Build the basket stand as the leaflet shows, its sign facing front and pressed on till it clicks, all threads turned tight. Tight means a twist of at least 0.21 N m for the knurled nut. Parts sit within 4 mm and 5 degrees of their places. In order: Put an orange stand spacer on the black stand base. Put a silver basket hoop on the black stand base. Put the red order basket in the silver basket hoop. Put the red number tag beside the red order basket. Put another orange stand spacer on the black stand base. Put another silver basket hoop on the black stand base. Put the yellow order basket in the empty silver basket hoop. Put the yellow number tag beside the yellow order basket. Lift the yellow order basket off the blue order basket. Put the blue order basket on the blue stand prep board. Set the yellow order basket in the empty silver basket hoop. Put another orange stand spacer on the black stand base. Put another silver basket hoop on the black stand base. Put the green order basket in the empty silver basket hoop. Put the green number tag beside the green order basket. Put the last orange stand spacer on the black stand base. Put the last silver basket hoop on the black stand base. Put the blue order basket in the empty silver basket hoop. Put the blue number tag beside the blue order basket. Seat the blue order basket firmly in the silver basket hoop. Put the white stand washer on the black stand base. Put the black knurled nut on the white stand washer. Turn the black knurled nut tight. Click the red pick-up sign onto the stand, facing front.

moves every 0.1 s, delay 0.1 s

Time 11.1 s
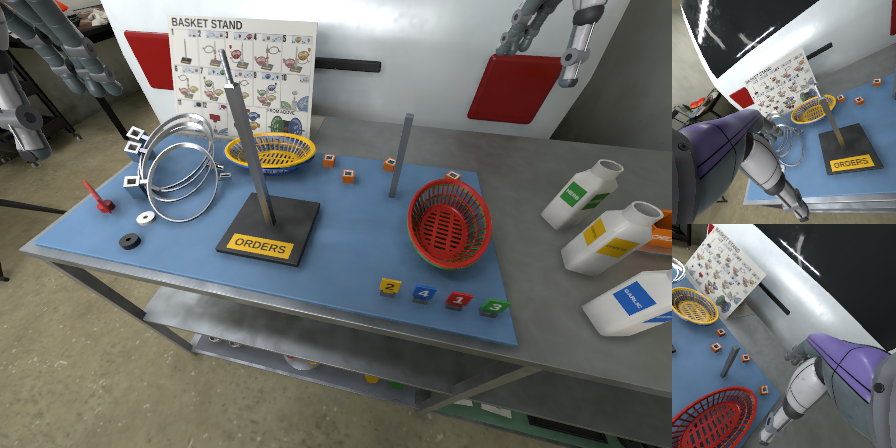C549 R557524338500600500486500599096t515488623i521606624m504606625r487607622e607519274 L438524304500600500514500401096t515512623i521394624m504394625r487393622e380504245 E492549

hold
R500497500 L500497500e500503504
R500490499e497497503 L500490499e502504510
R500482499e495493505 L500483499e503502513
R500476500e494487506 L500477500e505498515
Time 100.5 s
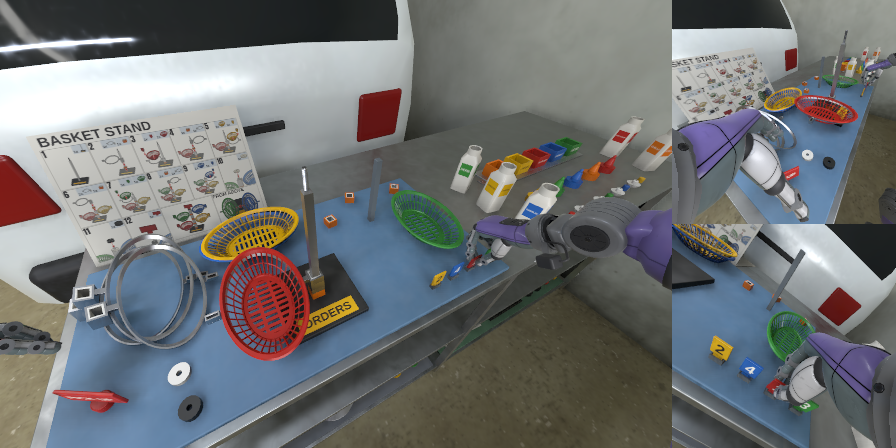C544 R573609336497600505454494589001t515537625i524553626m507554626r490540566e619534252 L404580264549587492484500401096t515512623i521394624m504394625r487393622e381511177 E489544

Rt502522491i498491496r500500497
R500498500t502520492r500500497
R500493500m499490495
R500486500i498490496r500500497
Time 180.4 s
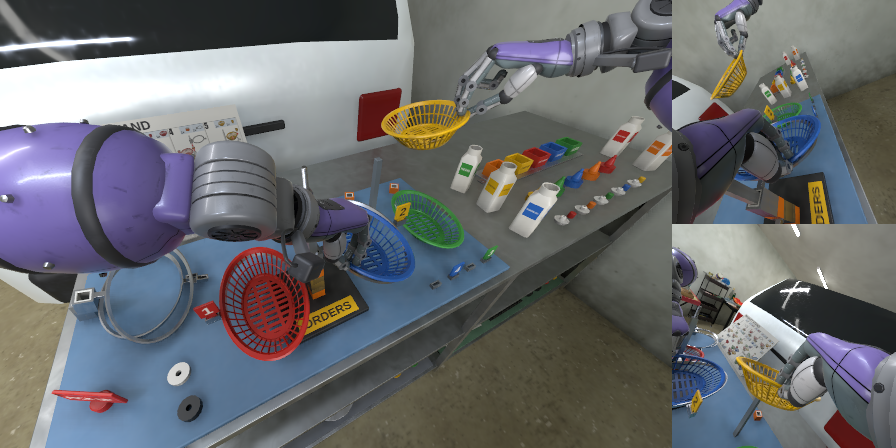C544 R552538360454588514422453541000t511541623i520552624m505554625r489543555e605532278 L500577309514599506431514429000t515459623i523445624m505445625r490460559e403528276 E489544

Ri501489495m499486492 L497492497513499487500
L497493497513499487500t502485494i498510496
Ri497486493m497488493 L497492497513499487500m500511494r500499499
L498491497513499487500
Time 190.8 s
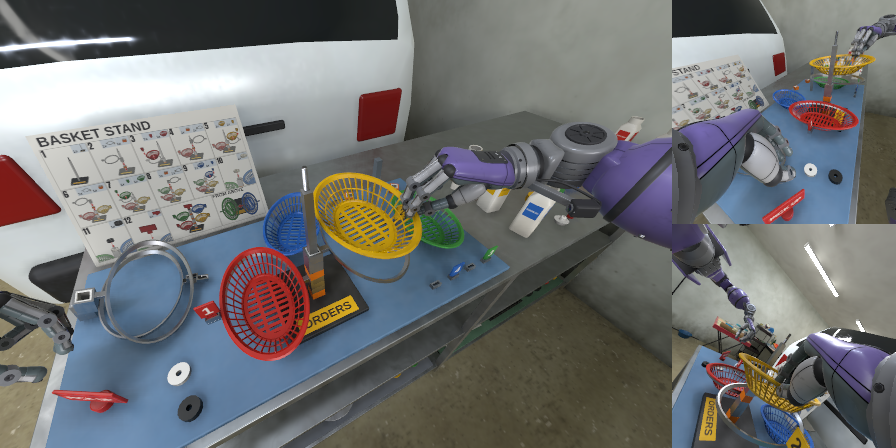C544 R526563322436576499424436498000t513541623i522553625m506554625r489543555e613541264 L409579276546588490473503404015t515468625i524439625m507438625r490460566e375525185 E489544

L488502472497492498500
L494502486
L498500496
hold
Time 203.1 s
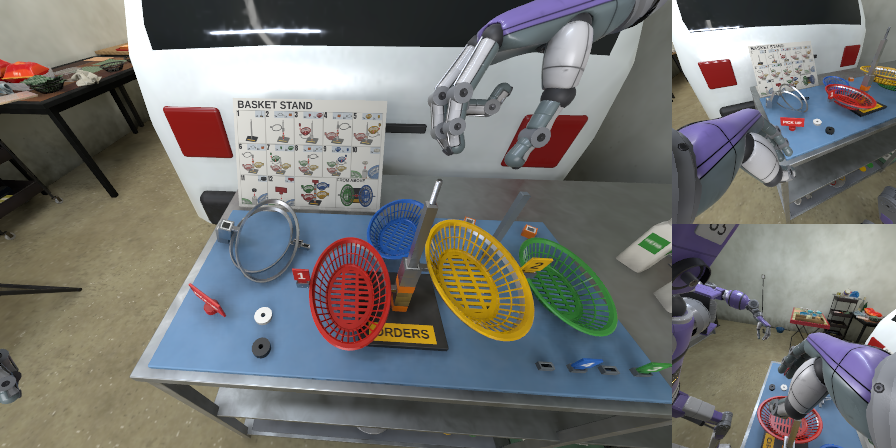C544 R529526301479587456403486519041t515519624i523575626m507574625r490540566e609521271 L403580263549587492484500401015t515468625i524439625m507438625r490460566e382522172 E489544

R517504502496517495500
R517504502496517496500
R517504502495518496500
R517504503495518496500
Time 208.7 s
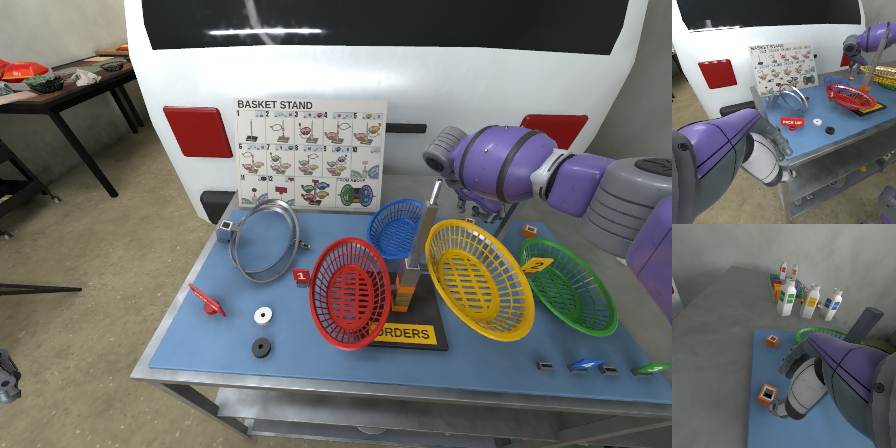C544 R583603367517594529587499450041t515519624i523575626m507574625r490540566e579542299 L403580263549587492484500401015t515468625i524439625m507438625r490460566e382522172 E489544

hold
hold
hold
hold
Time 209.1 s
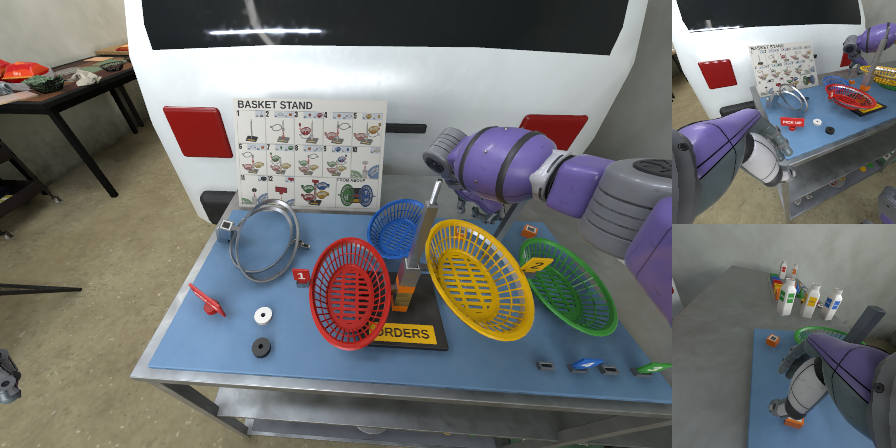C544 R583604367517594529587500450041t515519624i523575626m507574625r490540566e579542299 L403580263549587492484500401015t515468625i524439625m507438625r490460566e382522172 E489544

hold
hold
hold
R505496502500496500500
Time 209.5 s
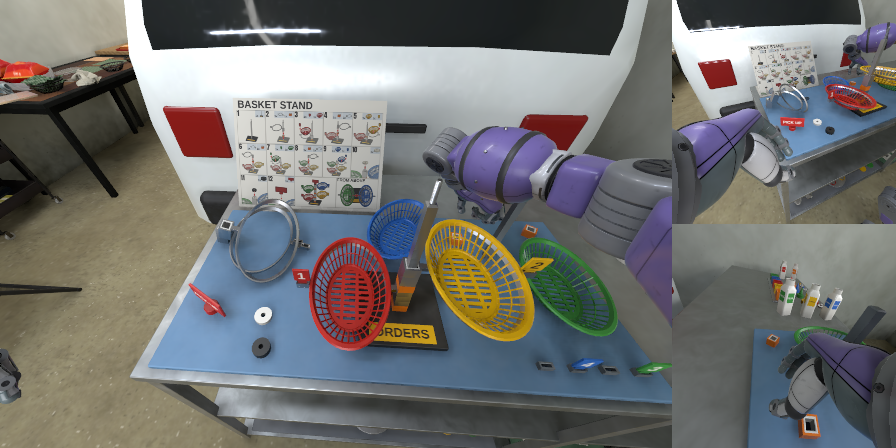C544 R583604367517594529587500450041t515519624i523575626m507574625r490540566e579542299 L403580263549587492484500401015t515468625i524439625m507438625r490460566e382522172 E489544

R510492505499492500500
R515488508498487500500
R519485510498483500500
R521484511498481500500
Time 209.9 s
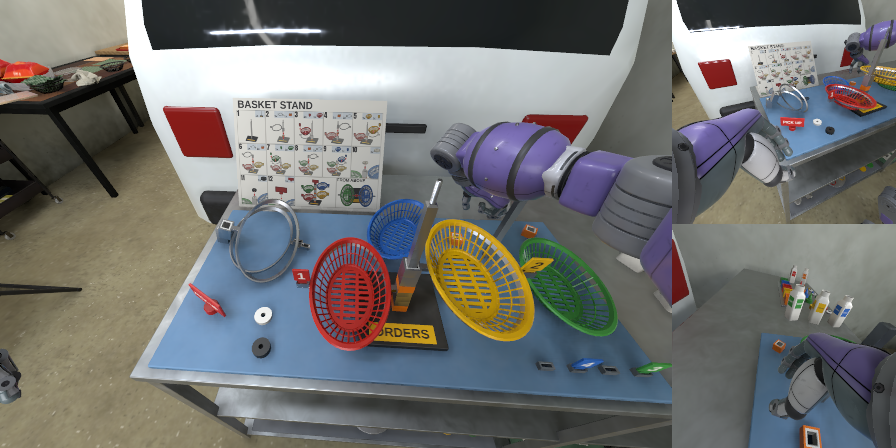C544 R587601369514595530592499460041t515519624i523575626m507574625r490540566e582540297 L403580263549587492484500401015t515468625i524439625m507438625r490460566e382522172 E489544

R521486511499481499500
R519490509499481499500
R518492508500481499500
R518494507501481499500e519492486
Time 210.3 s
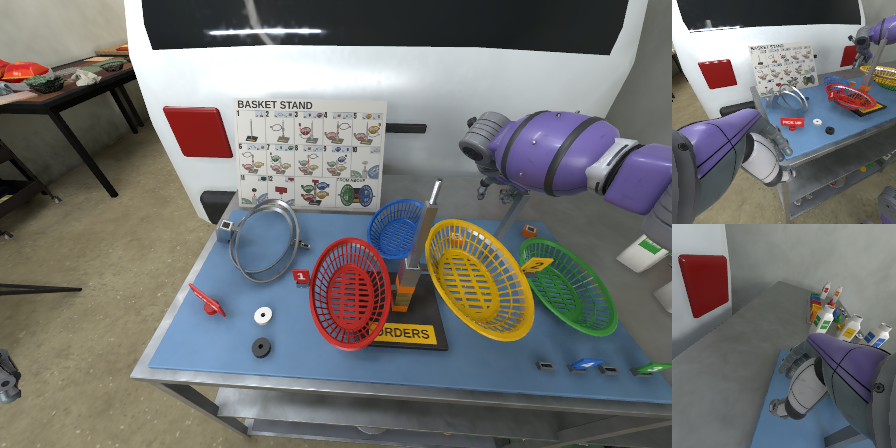C544 R595595374506595530599497488041t515519624i523575626m507574625r490540566e591537292 L403580263549587492484500401015t515468625i524439625m507438625r490460566e382522172 E489544

R517497506501481499500
R517500504501482499500
R517502502502482499500
R519503498502481500500
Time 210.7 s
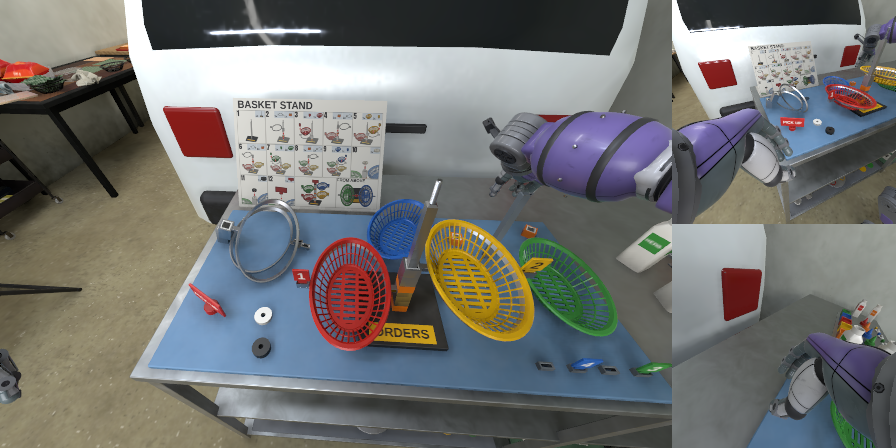C544 R603593377499595531598496517041t515519624i523575626m507574625r490540566e598535286 L403580263549587492484500401015t515468625i524439625m507438625r490460566e382522172 E489544

R520503494502481501500
R522504490501481501500
R522504486500481501500
R524505481500481502500
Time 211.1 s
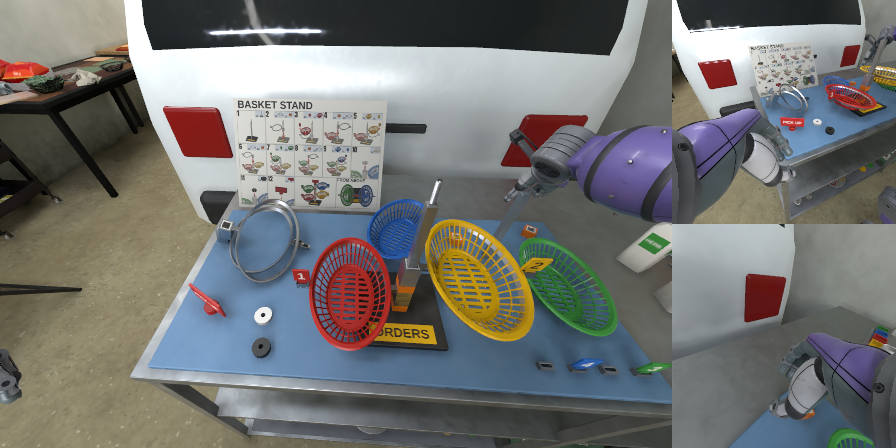C544 R611595374490594531590495544041t515519624i523575626m507574625r490540566e607535275 L403580263549587492484500401015t515468625i524439625m507438625r490460566e382522172 E489544

R526505477500482502500
R528506474499481502500
R526507475499482503500
R516513484499487502500
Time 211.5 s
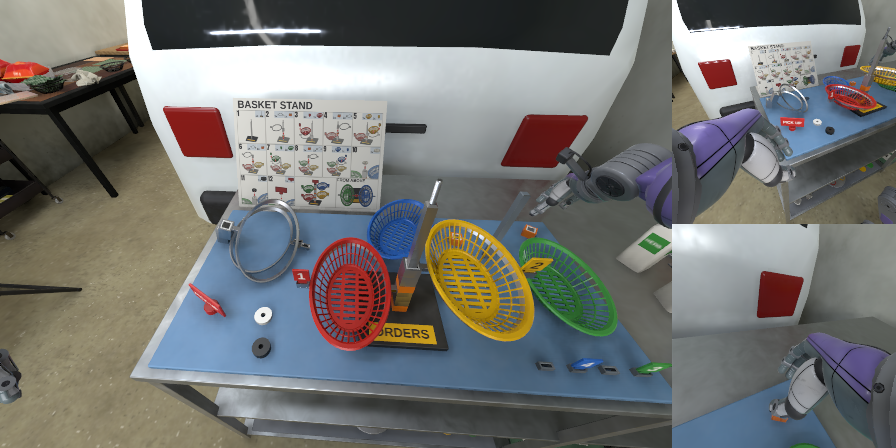C544 R621597365479594526573498568041t515519624i523575626m507574625r490540566e615534262 L403580263549587492484500401015t515468625i524439625m507438625r490460566e382522172 E489544

R505519494500493501500
R500515499
hold
hold
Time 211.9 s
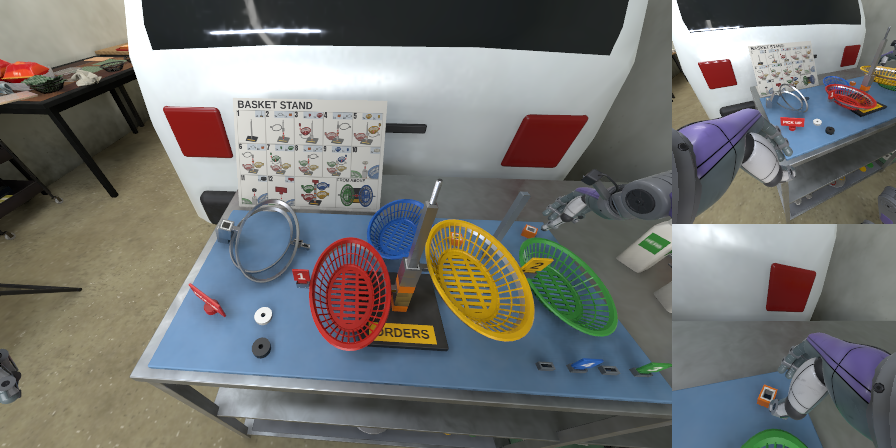C544 R625603360474594522564499577041t515519624i523575626m507574625r490540566e616534259 L403580263549587492484500401015t515468625i524439625m507438625r490460566e382522172 E489544

hold
R499505501
R497510502499499500500
R495515504
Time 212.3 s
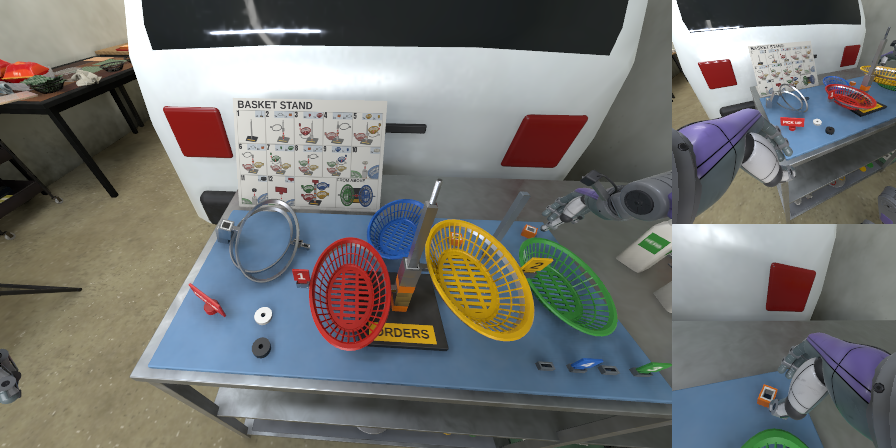C544 R625604360474594522564500577041t515519624i523575626m507574625r490540566e616534260 L403580263549587492484500401015t515468625i524439625m507438625r490460566e382522172 E489544

R495518505
R496517504
R496514503
R497510502
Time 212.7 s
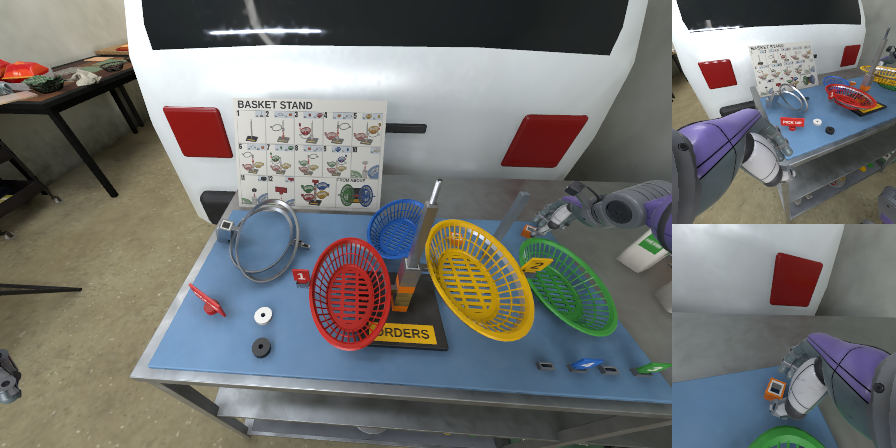C544 R623611362473594521563500577041t515519624i523575626m507574625r490540566e614537264 L403580263549587492484500401015t515468625i524439625m507438625r490460566e382522172 E489544

R498506502
hold
hold
hold
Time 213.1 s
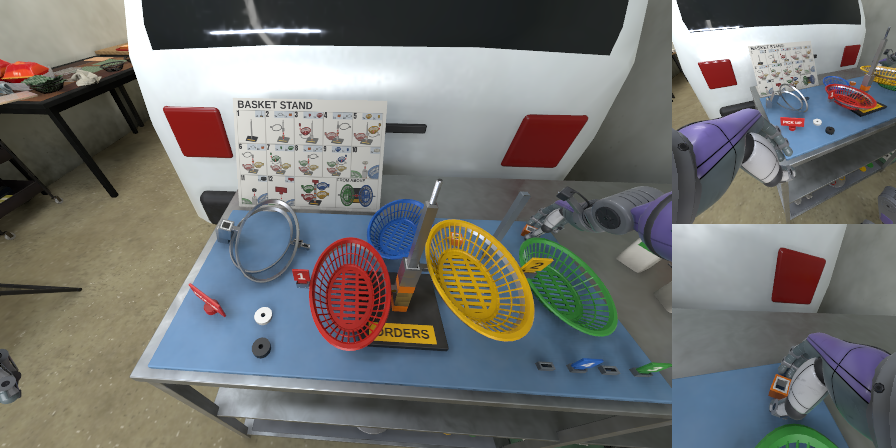C544 R622614363473594521563500577041t515519624i523575626m507574625r490540566e613538265 L403580263549587492484500401015t515468625i524439625m507438625r490460566e382522172 E489544

Rt500506500i500494500m500495500
hold
Ri500494500m500495500
Rt500504500i500494500m500495500
Rt500504500i500494500m500495500
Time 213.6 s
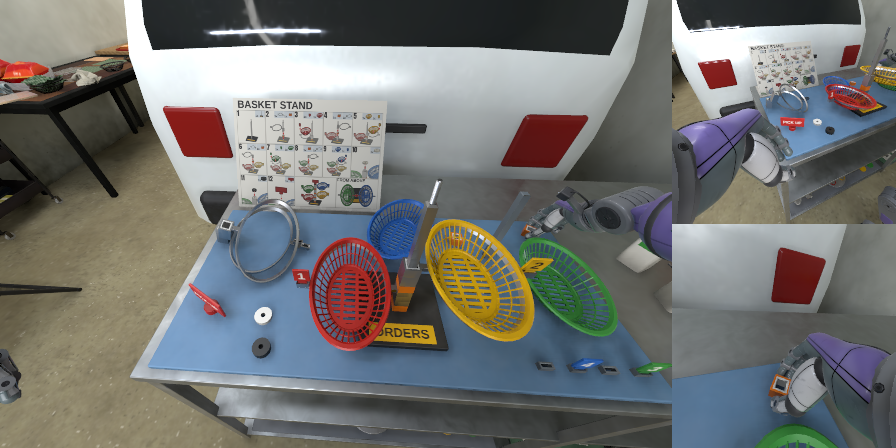C544 R622614363474594521563500577030t515524624i523569626m507570625r490540566e613538265 L403580263549587492484500401015t515468625i524439625m507438625r490460566e382522172 E489544

Ri500494500m500495500
Rt500499500i500498500m500495500
Rt500504499i500497499m499498499
Rt501513497i499494498m499496498r500500498
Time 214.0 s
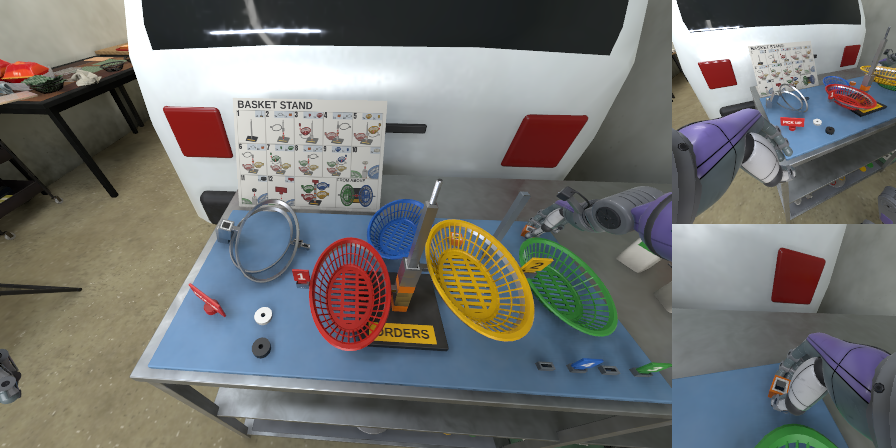C544 R622614363474594521563500577025t515525625i524565626m507565626r490540566e613538265 L403580263549587492484500401015t515468625i524439625m507438625r490460566e382522172 E489544

Rt502521494i499491497m499493496r500500497
R500498500t502521494i499490497m500492497
R500494500i499489497m500491497r500500497
R500487500r500500497
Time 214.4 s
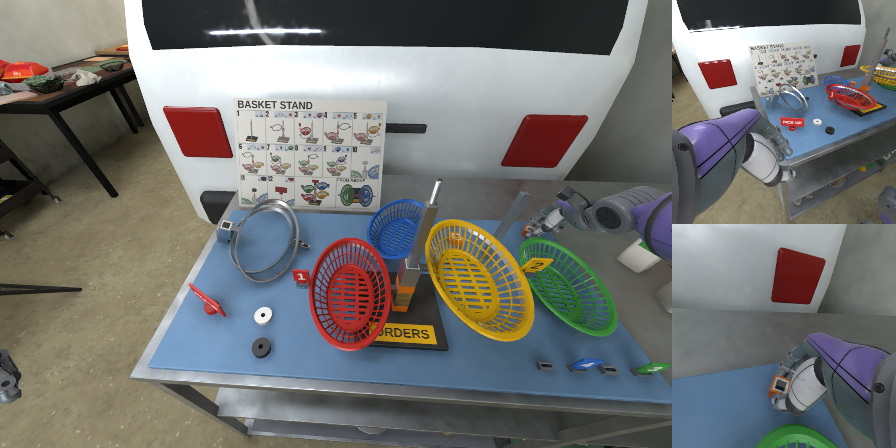C544 R622614363474594521563500577022t515527624i524564626m506564625r490540564e613538265 L403580263549587492484500401015t515468625i524439625m507438625r490460566e382522172 E489544

R500480500t502520494
R499479500r500500497
R500484500
R500491500r500501497
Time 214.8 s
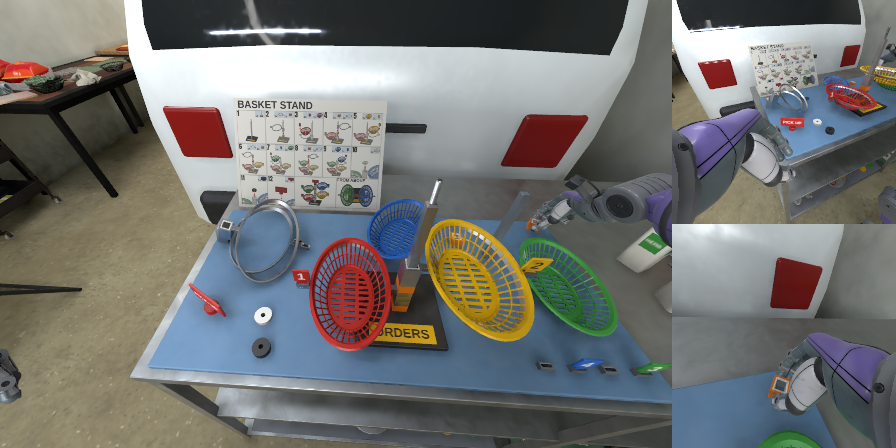C544 R622607362474594521564500577022t515527624i524563626m506564625r490540560e614536263 L403580263549587492484500401015t515468625i524439625m507438625r490460566e382522172 E489544

hold
hold
Rr500501498
hold
R500494500
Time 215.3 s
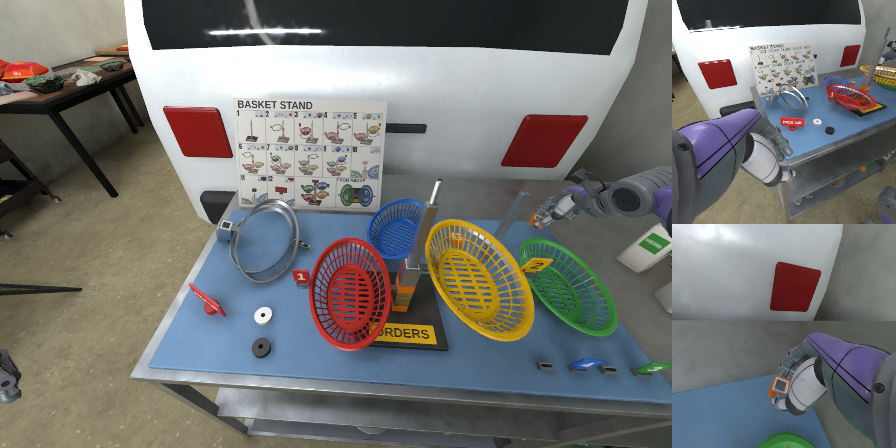C544 R622604362474594521563500577022t515527624i524563626m506564625r490542557e615535262 L403580263549587492484500401015t515468625i524439625m507438625r490460566e382522172 E489544

R500483500
R500469500
R500455500
R500449500
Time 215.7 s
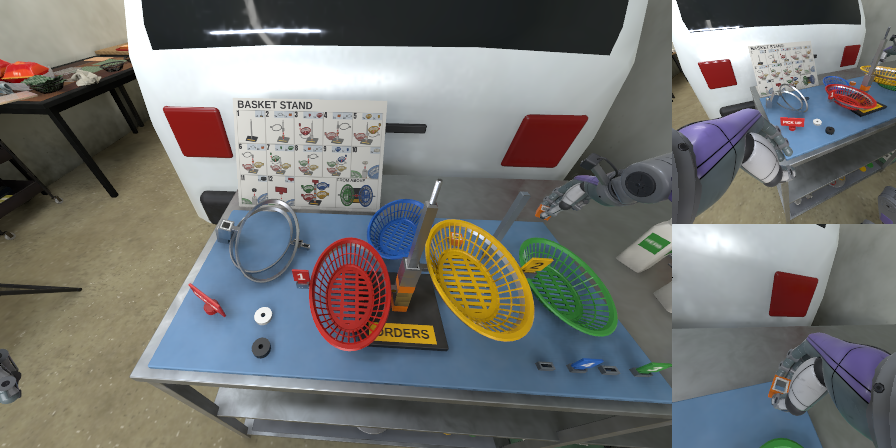C544 R622595362474594522564500577022t515527624i524563626m506564625r490542556e616534260 L403580263549587492484500401015t515468625i524439625m507438625r490460566e382522172 E489544

R500448500
R499453500
R500464500
R500478500
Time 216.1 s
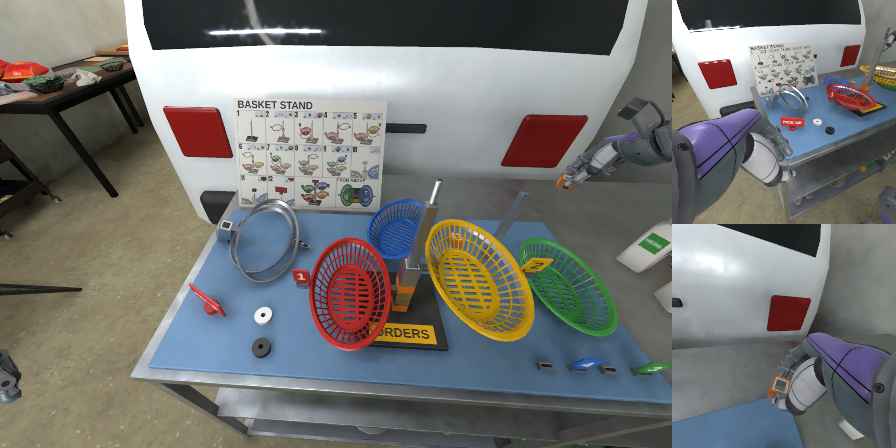C544 R622573362474594522563500577022t515527624i524563626m507564625r490542556e617530257 L403580263549587492484500401015t515468625i524439625m507438625r490460566e382522172 E489544

R500490500
hold
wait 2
B500501500
B501505500
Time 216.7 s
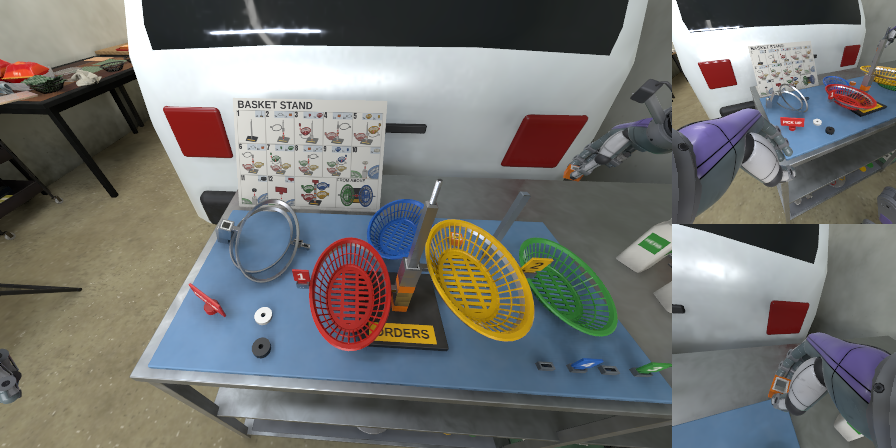C544 R622569362474594521563500577022t515527624i524563626m507564625r490542556e617529257 L403580263549587492484500401015t515468625i524439625m507438625r490460566e382522172 E489544

B503510500
B504515500
B505519500
B506523500
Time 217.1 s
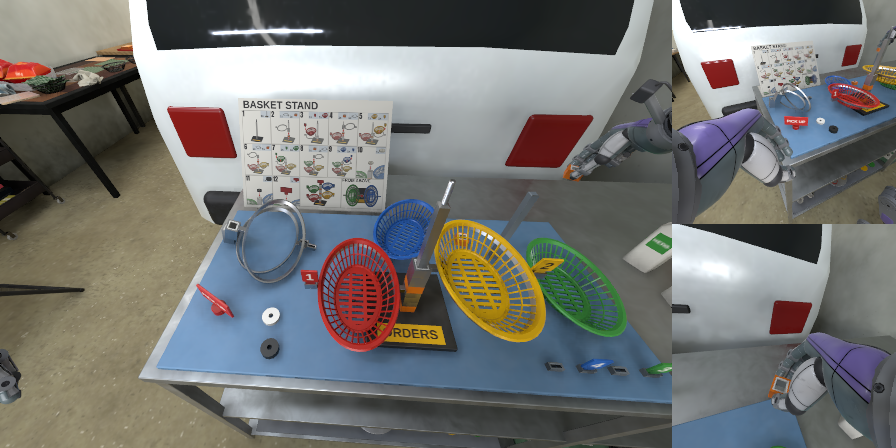C544 R622569362474594521563500577022t515527624i524563626m507564625r490542556e618529257 L403580263549587492484500401015t515468625i524439625m507438625r490460566e383522172 E489544

B508527500
B509530500
B509533501
B509534501
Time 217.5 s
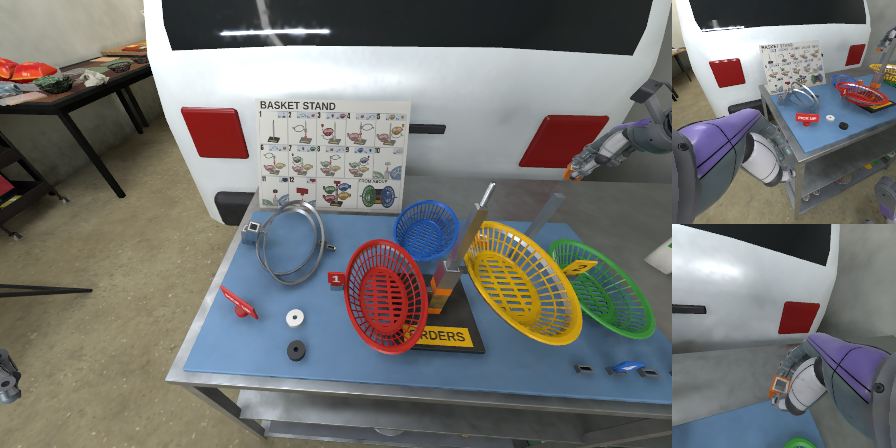C544 R622569362474594521563500577022t515527624i524563626m507564625r490542556e619529257 L403580263549587492484500401015t515468625i524439625m507438625r490460566e384522172 E489544

B510536500
B510537500
B510537500
Rt503520494i498489496r500501500 B509535500
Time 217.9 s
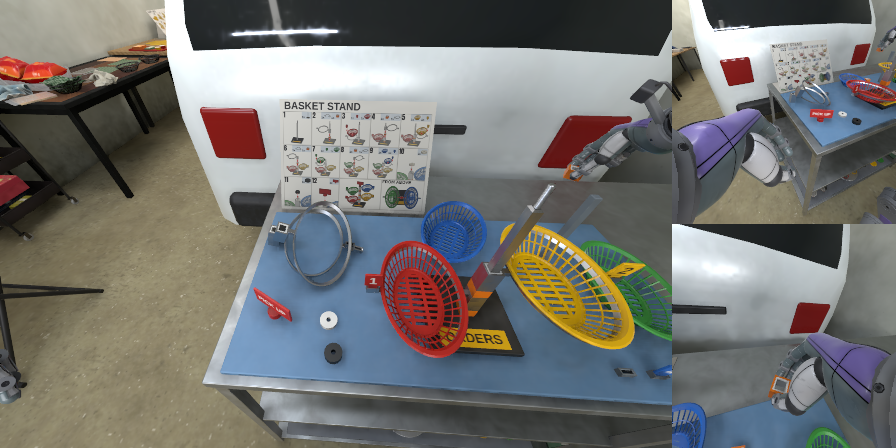C544 R622569362474594521563500577022t515527624i524563626m507564625r490542556e619529257 L403580263549587492484500401015t515468625i524439625m507438625r490460566e384522172 E489544

B509534500
B509532501
B508529501
B507526500
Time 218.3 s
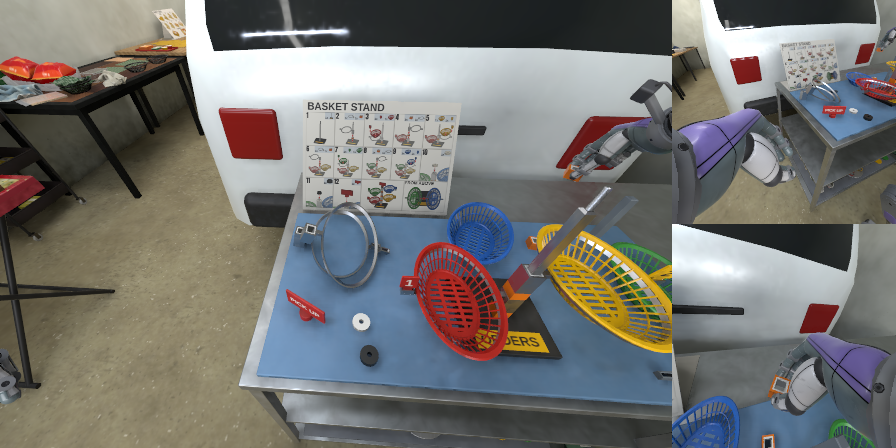C544 R622569362474594521563500577022t516527624i524563625m506564625r490543556e619529257 L403580263549587492484500401015t515468625i524439625m507438625r490460566e383522172 E489544

B506522500
B505518500
B504514500
B502509500
